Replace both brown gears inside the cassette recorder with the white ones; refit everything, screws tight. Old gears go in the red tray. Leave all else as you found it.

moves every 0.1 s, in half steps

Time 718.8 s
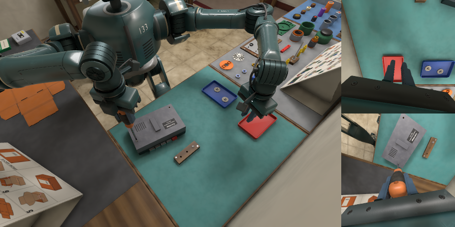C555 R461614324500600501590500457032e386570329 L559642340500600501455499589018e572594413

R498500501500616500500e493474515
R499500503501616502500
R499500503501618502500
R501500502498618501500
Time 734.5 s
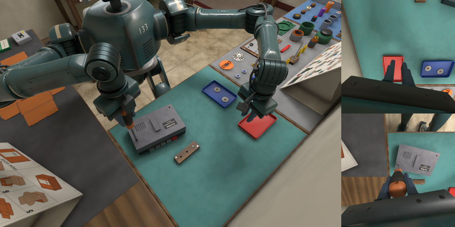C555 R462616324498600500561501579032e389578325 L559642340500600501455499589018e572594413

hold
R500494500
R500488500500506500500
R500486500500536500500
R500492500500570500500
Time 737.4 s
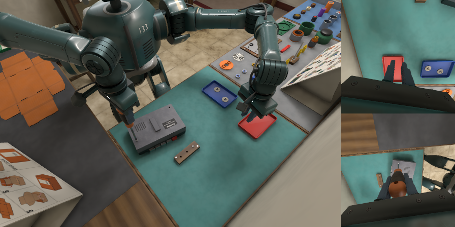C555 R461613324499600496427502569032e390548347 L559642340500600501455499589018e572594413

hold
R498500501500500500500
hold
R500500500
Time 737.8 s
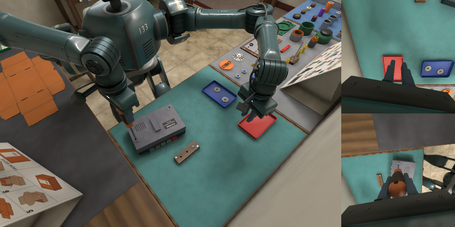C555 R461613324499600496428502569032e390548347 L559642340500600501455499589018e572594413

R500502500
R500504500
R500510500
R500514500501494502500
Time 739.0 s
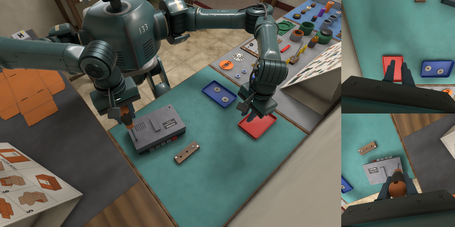C555 R461615324502600498417500444031e385559337 L559642340500600501455499589018e572594413

R497504497500382500500e493530477
R499504498500382500500
R499504498500380500500
R499504498500380500500
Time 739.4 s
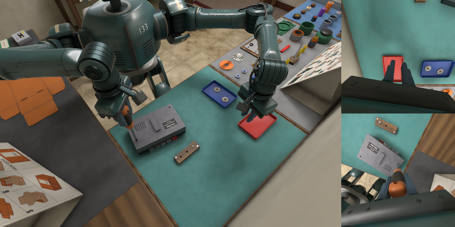C555 R461615324502600499486500401031e384565332 L559642340500600501455499589018e572594413

R499504496500380500500e502528484
R501504497500380500500
R501504497500382500500
R501504497500384500500e507524485
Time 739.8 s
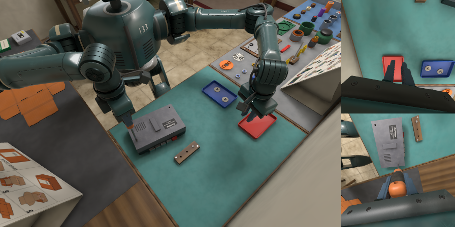C555 R461615324501600501564500423031e385571329 L559642340500600501455499589018e572594413

R501504497502382499500
R502504499500380500500
R502504499500380500500e511522489
R502504499500384500500
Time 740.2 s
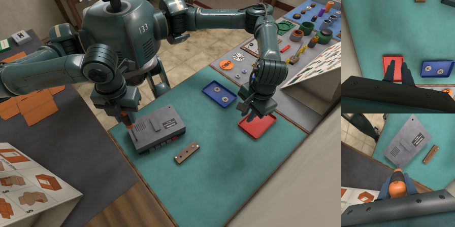C555 R461615324500600502600501497031e387575327 L559642340500600501455499589018e572594413

R502504499500382500500
R503504501500384500500e509520490
R503504501502394499500e506498500
R501504502502410499500
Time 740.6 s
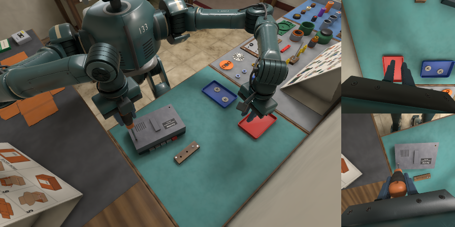C555 R462615324498600501573501568031e389578325 L559642340500600501455499589018e572594413

R501504502500444500500e501496502
hold
hold
hold
R499496498
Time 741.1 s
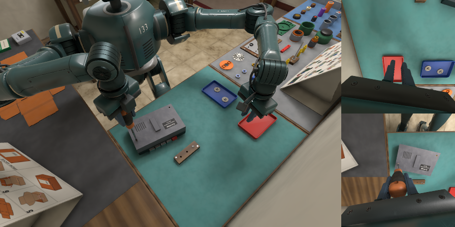C555 R462615325498600500561501579031e389577326 L559642340500600501455499589018e572594413

R499488498500504500500
R497486499500534500500
R498492501500568500500
R497498499500596500500
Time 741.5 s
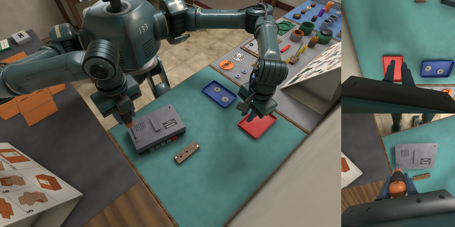C555 R461614324498600501583501555031e388576326 L559642340500600501455499589018e572594413

R499500498500608500500e492478512
R499500498500614500500
R498498501500616500500
R498500501500616500500e490476512
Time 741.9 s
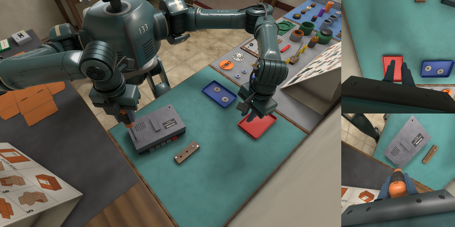C555 R461614324500600502597501477032e387572328 L559642340500600501455499589018e572594413

R498500501500616500500
R498500501500618500500
R498500501500618500500e492474518
R498500501501618502500
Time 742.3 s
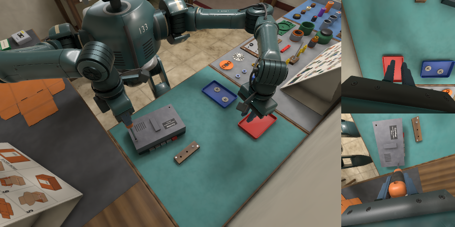C555 R460614324502600501548500412032e385567331 L559642340500600501455498589018e572594413

R499498503501618502500
R501500502500616500500e498470522
R501500502500616500500
R501498502500618500500
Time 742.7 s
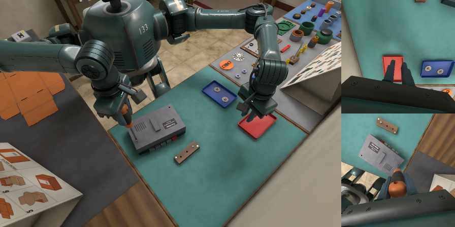C555 R460614324503600500466501406032e384560336 L559642340500600501455499589018e572594413

R501498502500616500500e506466526
R501498502499616503500
R501500502499618503500
R503500501500618500500
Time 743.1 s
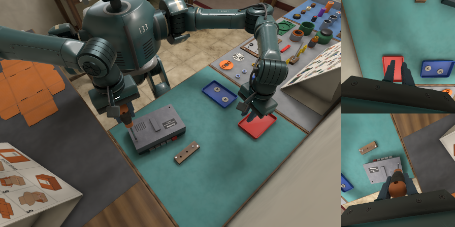C555 R461614324501600497407500462031e386554341 L559642340500600501455499589018e572594413

R503500501500616500500e515466533
R502498499500616500500e515476522
R502498499498616501500e510490509
R499500498500604500500e507498502
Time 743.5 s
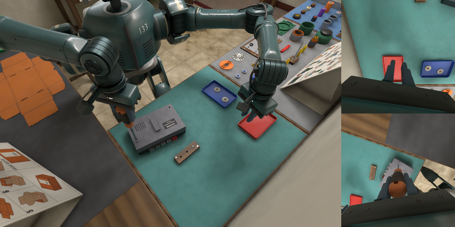C555 R461613324500600496409502542031e388549346 L559642340500600501455499589018e572594413

R500500500500588500500e507498502
R502498499500552500500
R500498500500520500500
hold
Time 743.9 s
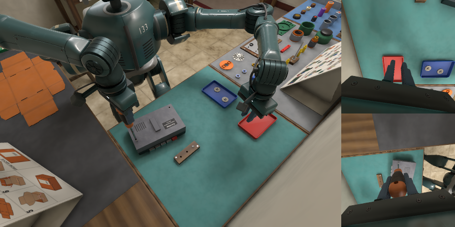C555 R461613324499600496427502569031e389549346 L559642340500600501455499589018e572594413

hold
R501500502501500502500
R501502502
R501510502
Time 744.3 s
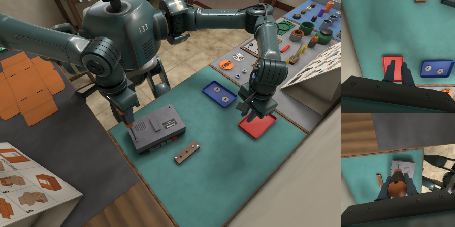C555 R461614324499600497427501569031e389549346 L559642340500600501455499589018e572594413

R500516500500494500500
R500512500500466500500
R498504501500432500500
R497504499502404499500
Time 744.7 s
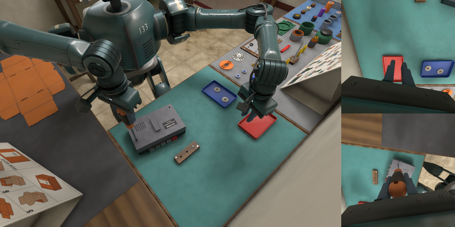C555 R461615325500600496409501542032e388551344 L559642340500600501455499589018e572594413

R497504499502390499500
R497504499500384500500
R497504499500382500500e486532475
R497504499500380500500
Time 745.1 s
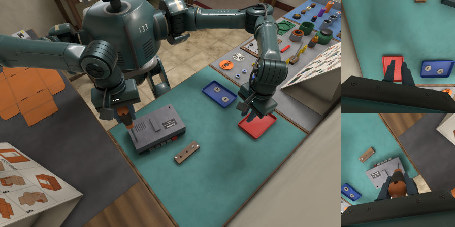C555 R461615325501600497407500463031e385558338 L559642340500600501455499589018e572594413

R497504497500382500500
R497504497500382500500e493532477
R499504496500382500500
R499504496500382500500
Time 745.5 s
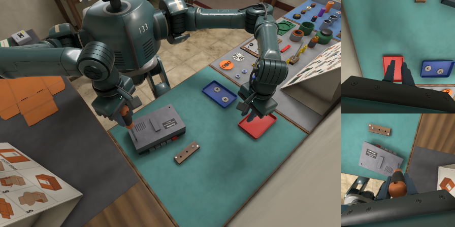C555 R461615324503600499466500406031e384564333 L559642340500600501455499589018e572594413

R499504498500382500500e502528482
R499504498500382500500
R501504497500382500500
R501504497500380500500e507526485
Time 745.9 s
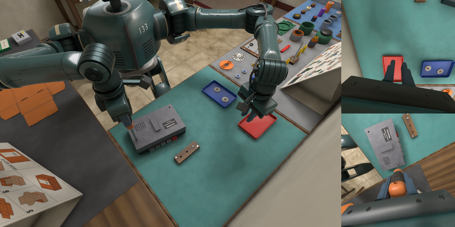C555 R461615324502600501547500412031e384570329 L559642340500600501455499589018e572594413

R501504497500382500500
R502504499500382500500
R502504499500382500500e510524488
R502504499502382499500
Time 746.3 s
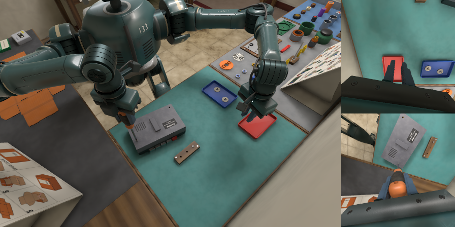C555 R461615324500600502597500476031e386575327 L559642340500600501455499589018e572594413

R502504499502382499500
R503504501500382500500e510518492
R503504501500384500500
R501504502500394500500e504496500
